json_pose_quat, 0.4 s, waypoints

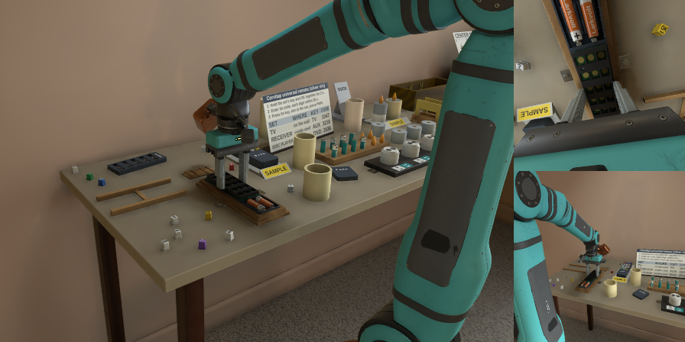R 481 203 36, 0 0 -100, -32 95 0, 50. Camera -440 479 470, 86 -31 -39, -33 -94 3
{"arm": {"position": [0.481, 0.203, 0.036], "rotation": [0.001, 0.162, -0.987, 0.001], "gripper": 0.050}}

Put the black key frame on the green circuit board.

{"arm": {"position": [0.481, 0.203, 0.034], "rotation": [0.004, 0.166, -0.986, 0.002], "gripper": 0.062}}
